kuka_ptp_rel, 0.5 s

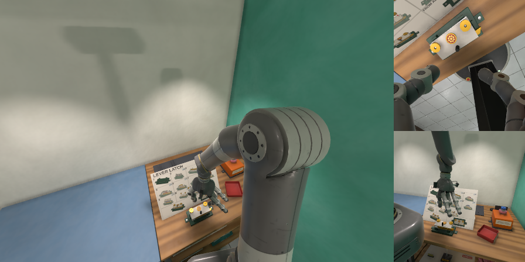R joints 13 12 22 135 -14 43 112, 400 56 191, -8 3 -100, -38 -92 0, 60, tips 0 -43 176, 30 124 157, 0 40 178, -30 124 157. Torso joints 817. Base. Camera 28 143 905, 82 -13 -56, -15 -99 0

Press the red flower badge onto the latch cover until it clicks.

END
